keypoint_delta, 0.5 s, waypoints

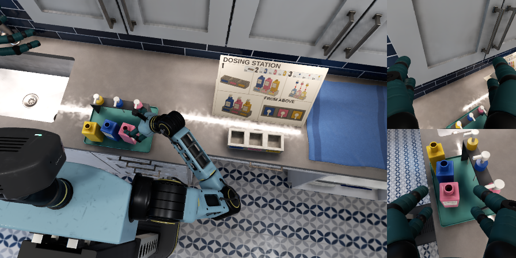R -216 987 355, -68 70 24, 36 3 93, 63, tips 19 -40 131, 19 39 131, -19 39 131, -19 -39 131. L -463 600 489, 59 24 77, 79 0 -61, 112, tips 19 66 131, 19 -66 131, -19 -66 131, -19 66 131. Base. Camera 1201, 0 95 32, 100 0 0

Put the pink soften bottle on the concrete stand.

R469542503508510488504506500t500498500i500503500m500503500r500497500 L498500500500501500500499500 B500500500
